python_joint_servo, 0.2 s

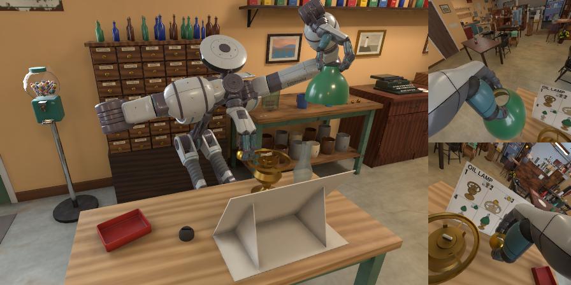R joints 139 59 -82 131 70 -99 86, 636 -211 243, 0 0 -100, 95 -32 0, 45, tips 22 22 153, 30 88 154, 6 88 155. L joints 155 48 -71 109 83 -104 95, 676 168 533, 20 -32 -93, -86 -51 0, 55, tips 21 -20 153, 30 -94 155, 5 -95 154. Torso joints 287. Camera 1325 -767 676, -78 48 -41, 52 85 -1
right.servo_j([2.425, 1.025, -1.439, 2.288, 1.222, -1.733, 1.507])
right.gripper.move(0.045)
right.move_thumb(0.022, 0.022, 0.153)
right.move_index(0.030, 0.088, 0.154)
right.move_middle(0.006, 0.088, 0.155)
left.servo_j([2.708, 0.844, -1.232, 1.896, 1.451, -1.819, 1.659])
left.gripper.move(0.055)
left.move_thumb(0.021, -0.020, 0.153)
left.move_index(0.030, -0.094, 0.155)
left.move_middle(0.005, -0.095, 0.154)
torso.move(0.287)

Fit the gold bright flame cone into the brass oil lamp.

right.servo_j([2.440, 0.900, -1.460, 2.273, 1.241, -1.752, 1.593])
right.gripper.move(0.030)
right.move_thumb(0.023, 0.038, 0.151)
right.move_index(0.030, 0.079, 0.152)
right.move_middle(0.006, 0.082, 0.153)
left.servo_j([2.706, 0.845, -1.232, 1.898, 1.451, -1.817, 1.660])
left.gripper.move(0.040)
left.move_thumb(0.024, -0.045, 0.149)
left.move_index(0.029, -0.078, 0.151)
left.move_middle(0.006, -0.086, 0.152)
torso.move(0.289)
